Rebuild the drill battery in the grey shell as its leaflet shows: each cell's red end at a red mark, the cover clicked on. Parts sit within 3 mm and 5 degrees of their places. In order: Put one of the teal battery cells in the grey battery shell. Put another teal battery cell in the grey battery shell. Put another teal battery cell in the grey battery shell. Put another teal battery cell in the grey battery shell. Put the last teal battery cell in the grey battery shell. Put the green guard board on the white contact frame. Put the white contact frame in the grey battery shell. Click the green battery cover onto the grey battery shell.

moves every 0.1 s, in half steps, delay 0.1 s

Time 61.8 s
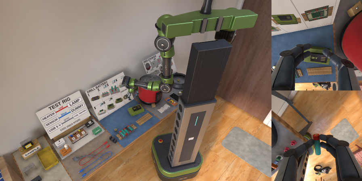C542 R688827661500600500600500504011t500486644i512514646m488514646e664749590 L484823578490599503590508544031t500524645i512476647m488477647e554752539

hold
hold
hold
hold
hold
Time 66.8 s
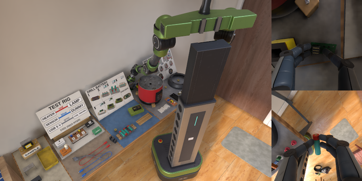C542 R688828662500600500600500504011t500485645i512514646m488514646e664748590 L481847642500600500409500459031t500524645i512476647m488477647e525741584

hold
Lt500496500i500505500m500504500
Lt500495500m500505500
Li500505500m500505500
Lt500495500i500506500m500505500
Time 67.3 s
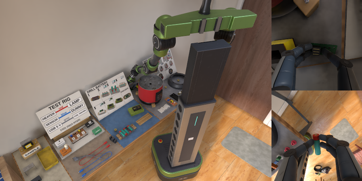C542 R688828661500600500600500504011t500485645i512514646m488514646e664749590 L482847642499600500409500460023t500520645i512481647m488481647e525741584

Lt500495500i500505500m500505500
Lt500501500i500502500m500505500
Lt500496498i500504498m500503498
Lt500487495i500510496m500509496
Rt500517493m500483492 Lt500479491i500515494m500513494
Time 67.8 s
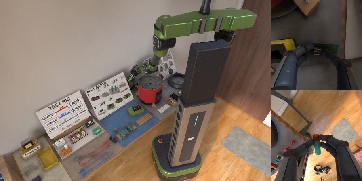C542 R688828661500600500600500504011t500485645i512514646m488514646e664748590 L482847642499600500409500460018t500519645i512484646m488484646e525741584

Lt500479490i500516493m500515494
Lt500480491
Lm500516494
hold
hold
R485490481 L499470498500502500500
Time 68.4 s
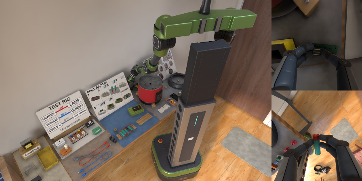C542 R688828662500600500600500504011t500485645i512513646m488513645e664748590 L481847642499600500409500460016t500517644i512484646m488484646e525741584

R467482462 L503436501498504501500
R446472437 L509396503493512507500
R434464422 L518372505489520512500
R423458412 L526356502487526516500
R420458409 L533350495485526517500
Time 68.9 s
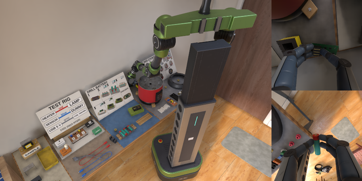C542 R679823651500600500600500504011t500485645i512513646m488513645e654752574 L483829643494600496406493467016t500517644i512484646m488484646e532747573

R423460412 L537350480485524517500
R430464419 L540354462486520514500
R444472437 L537364440488514511500
R459478453 L530378418489510509500
R477488472 L509414394492506510500
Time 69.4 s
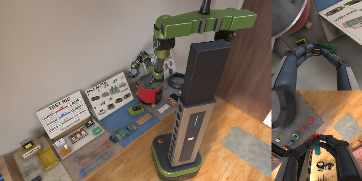C542 R663815634501600500600499504011t500485645i512513646m488513645e645751555 L490798636482598489403480483016t500517644i512484646m488484646e539751559

L485450376
L465482367494504499500
R501498497m500485493 L454504372496504491500
L447544387503490479500
L443582403511474473500
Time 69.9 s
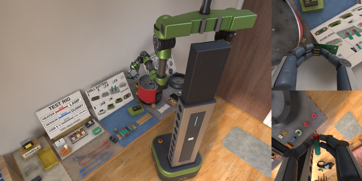C542 R661814632500600500600500504011t500485645i512513646m488513645e645751554 L485790610482597487403480487016t500517644i512484646m488484646e545752539

L448606417517464475500
L459608427519464482500
L472592439519470490500
L484568453516478495500
L491540472509488499500
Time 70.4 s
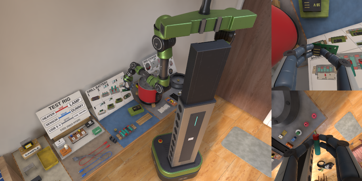C542 R661814632500600500600500504011t500485645i512513646m488513645e645751554 L475811594500600497407499463016t500517644i512484646m488484646e549752536

hold
L499504496501498502500
hold
hold
hold
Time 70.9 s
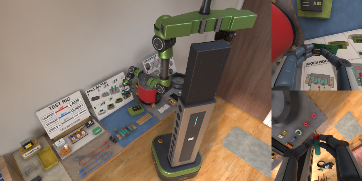C542 R661814632500600500600500504011t500485645i512513646m488513645e645751554 L475815592500600500408500460016t500517644i512484646m488484646e550752536

B498504503
B493511508
B488520514
Lt500482492i500517493 B483527520
B479535526
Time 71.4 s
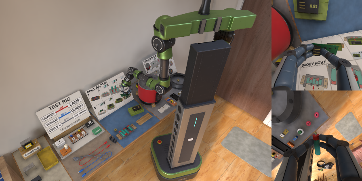C542 R654814630500600500600500507011t500485645i512513646m488513645e638751549 L469814584500600500410500457016t500517644i512484646m488484646e544752528

B474541531
B470547535
B467551539
B465555542
B463558544
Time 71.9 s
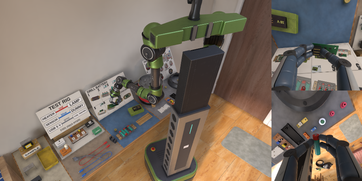C542 R622814614500600500598500520011t500485645i512513646m488513645e615751532 L444815546500600500416500446016t500517644i512484646m488484646e525752499

R499498498 B462560545
B461560546
B461559546
B462558544
B465556542
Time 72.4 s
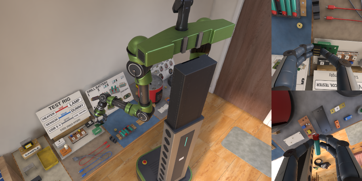C542 R583814589500600500593500536011t500485645i512513646m488513645e591751507 L420815492500600500426500433016t500517644i512484646m488484646e507752459

B467552539
B470547536
B474541531
B479534526
B483527521
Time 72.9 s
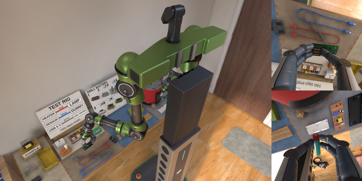C542 R556814564500600500588499548011t500485645i512513646m488513645e575751486 L407815446500600501435501424016t500517644i512484646m488484646e498752427

B488520515
B493513509
hold
hold
hold
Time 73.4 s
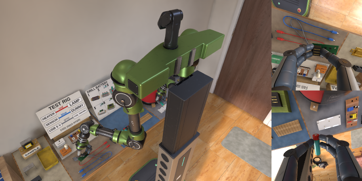C542 R549814556500600500586500551011t500485645i512513646m488513645e572751480 L404815433500600500438500421016t500517644i512484646m488484646e497752419

hold
hold
Lt500482493m500517493
hold
hold
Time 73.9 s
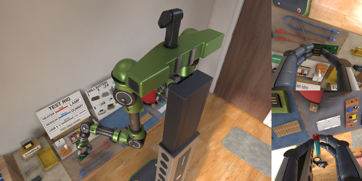C542 R549814557500600500586500551011t500485645i512513646m488513645e572751480 L404815433500600500438500421016t500517644i512484646m488484646e497752420

hold
R484506487501476502500
R464512471502448503500
R439518447511416505500
R421522432519396507500
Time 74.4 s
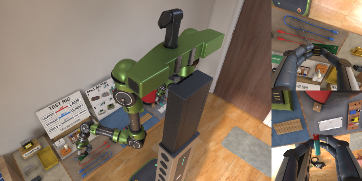C542 R545815554499600501575500566011t500485645i512513646m488513645e574751480 L404815433500600500438500421017t500517644i512484646m488484646e496752420

R410526423524384508500
R408528422524378508500
R409528424522374507500
R411528427520372508500
R413528430519372507500
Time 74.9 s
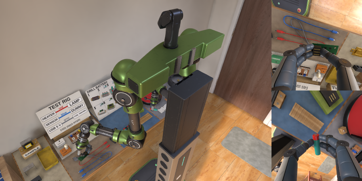C542 R525821538488598513496486599011t500485645i512513646m488513645e582750481 L404815433500600500438500421017t500517645i512484646m488484646e496752420

R414526432516372506500
R417526433514372503500
R417524433512372499500
R415524434508372494500
R414524435506372491500
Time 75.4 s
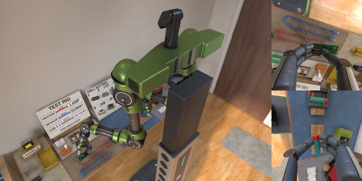C542 R506827524475597506417476550011t500485645i512513646m488513645e579752491 L404815433500600500438500421017t500517645i512484646m488484646e496752420

R413524433502374484500
R413524433499376477500
R413522433497382471500
R418522437497392471500
R436526451498418479500t500519492m500486494
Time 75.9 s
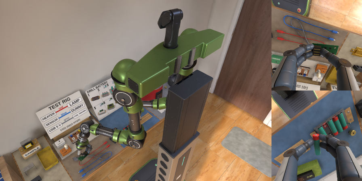C542 R487833510494599489408490461011t500485645i512513646m488513645e553750497 L404815433500600500438500421017t500517645i512484646m488484646e497752420

R461530466498446489500
R485524484498472497500
hold
hold
hold
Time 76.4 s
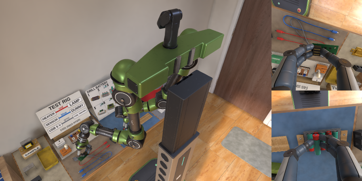C542 R480838504505599488425496433011t500485645i512513646m488513645e543748496 L404815433500600500438500421017t500517645i512484646m488484646e497752419

hold
hold
hold
R502498499
hold
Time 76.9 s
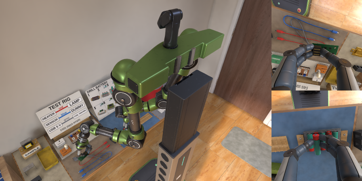C542 R480838504505599488425495434011t500485645i512513646m488513645e543748496 L404815433500600500438500421017t500517645i512484646m488484646e497752419

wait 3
R503500501
hold
hold
R501510504501504502500
R497520507501506502500
R496526505
R498522504
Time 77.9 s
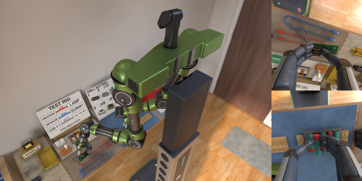C542 R479840505504599488424495435011t500485645i512513646m488513645e541747496 L404815433500600500438500421017t500517645i512484646m488484646e497752419

R499514503
R499506503t500514494i500488495m500489496
R499500503t500505499i500496499m500496499
Rt500499500i500501500m500501500
Rt500498500i500502500m500502500
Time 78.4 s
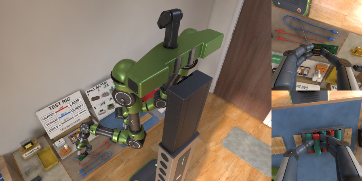C542 R479843505504599488424495436013t500484645i512515646m488515646e539747497 L404815433500600500438500421017t500517645i512484646m488484646e497752420

Rt500496500i500503500m500503500
Rt500497500
Rt500497500m500501500
Rt500497501
Rt500497501
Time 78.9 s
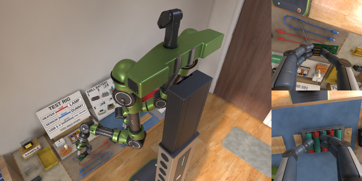C542 R478843505504599488424495436018t500482645i512517646m488517646e539747497 L404815433500600500438500421017t500517645i512484646m488484646e497752420

Rt500497501
hold
Rt500497501
Rt500496501
hold
R503496501t500493501i500504500m500504500
R508476504t500482500i500513500m500513500
R517454511t500473499i500521500m500521500
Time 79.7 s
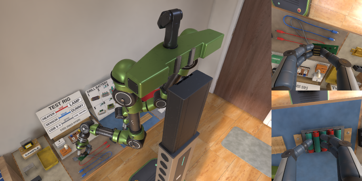C542 R479842506504599488424495436030t500475646i512521646m488521646e540747497 L404815433500600500438500421017t500517645i512484646m488484646e497752419

R545454535501500502500t500475499i500526500m500527500
R579472561503500501500t500476500i500528500m500528500
R605492582504498502500t500477500i500528500m500528500
R613500591504498502500t500476500i500527500m500527500
R615502594506498501500t500481500i500517500m500517500
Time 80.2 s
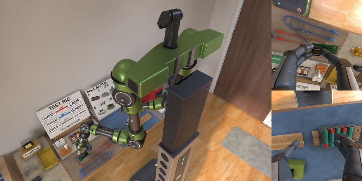C542 R494836518503599489424495435109t500436646i512562647m488562647e560752497 L404815433500600500438500421017t500517645i512484646m488484646e497752420

R614504592506498501500t500489500i500512499m500512499
R616504591507498503500
R616504591507498503500m500503500
R616504591508498502500
R614504592
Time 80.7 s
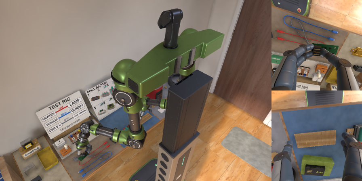C542 R519837539501600493425496434126t500424646i512574646m488574646e577752492 L404815433500600500438500421017t500517645i512484646m488484646e497752420

R616504591507498500500
R617504593508498502500
R615504594
R614504592508498502500 Lt500483493i500518492
R609504589
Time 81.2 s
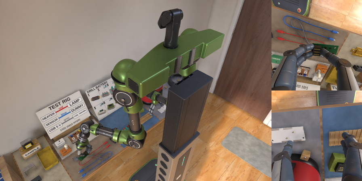C542 R544838559499600496426497433126t500425646i512574646m488574647e579751484 L404815433500600500438500421017t500517645i512484646m488484646e496752420

R601506580507498500500
R576514560
R550522539
R523520521
hold
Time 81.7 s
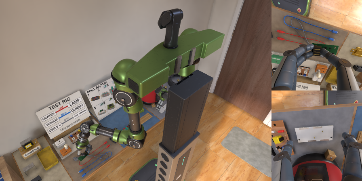C542 R560841571499600498426498432126t500425646i512574646m488574647e574752485 L404815433500600500438500421016t500517645i512484646m488484646e496752420

hold
hold
hold
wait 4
R504508492501502502500
R507518486503504501500
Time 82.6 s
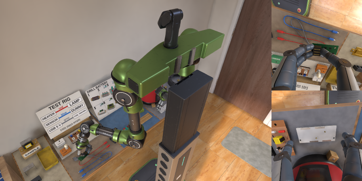C542 R560842571500600499426499432126t500425646i512574646m488574647e574752485 L404815433500600500438500421016t500517645i512484646m488484646e496752420

R506526484
R503528491
R502528496500502500500
R502526499
R502518499
